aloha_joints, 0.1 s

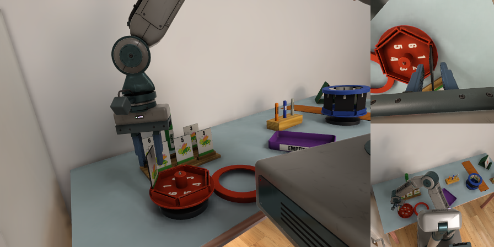R joints -24 40 38 113 -39 40 -75, 335 377 116, 1 0 -100, 31 95 1, 30. Torso joints 522. Camera -104 379 311, 94 -20 -27, -24 -96 -12
[-0.419, 0.691, 0.672, 1.975, -0.673, 0.701, -1.314, 0.27, 0.522]

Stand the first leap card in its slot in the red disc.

[-0.418, 0.691, 0.672, 1.975, -0.673, 0.701, -1.315, 0.27, 0.522]
